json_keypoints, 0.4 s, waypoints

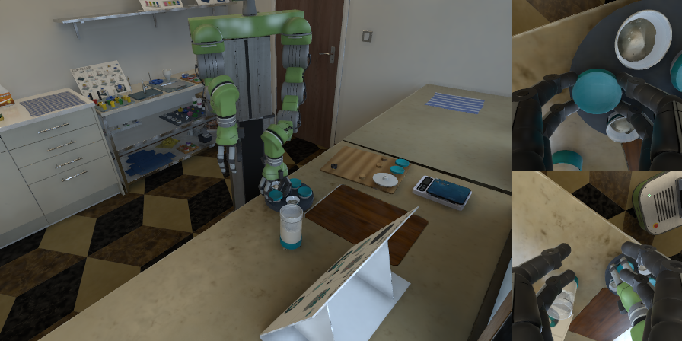R 562 -216 234, -1 0 -100, -92 40 1, 57, tips 18 -37 146, 18 36 147, -18 36 147, -18 -36 147. L 534 -52 43, 0 0 -100, -23 97 0, 41, tips 19 28 146, 18 -29 146, -18 -28 145, -18 28 146. Base. Camera 1434 -332 759, -82 19 -54, 25 97 -5
{"right": {"points": [562.7, -217.0, 353.8, 596.9, -231.7, 233.5, 526.6, -201.0, 234.2], "thumb": [18.4, -36.6, 146.3], "index": [18.4, 36.1, 146.8], "middle": [-18.4, 36.4, 146.8], "ring": [-18.4, -36.1, 146.5]}, "left": {"points": [534.1, -51.9, 162.8, 526.9, -22.1, 42.9, 541.2, -81.3, 42.8], "thumb": [19.2, 28.3, 146.0], "index": [18.4, -28.6, 145.8], "middle": [-18.4, -28.0, 145.1], "ring": [-18.4, 28.5, 145.8]}, "base": [0.0, 0.0, 0.000]}

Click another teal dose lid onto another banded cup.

{"right": {"points": [561.6, -216.7, 354.8, 596.0, -231.7, 234.5, 525.6, -200.9, 235.1], "thumb": [18.4, -36.7, 146.3], "index": [18.4, 35.9, 146.8], "middle": [-18.4, 36.7, 146.8], "ring": [-18.4, -35.9, 146.5]}, "left": {"points": [532.9, -52.1, 187.0, 527.7, -29.5, 67.0, 538.4, -74.1, 66.9], "thumb": [17.8, 1.3, 136.0], "index": [19.4, 9.0, 129.2], "middle": [-17.4, 8.5, 129.5], "ring": [-17.4, -10.4, 128.9]}, "base": [0.1, 0.0, 0.000]}
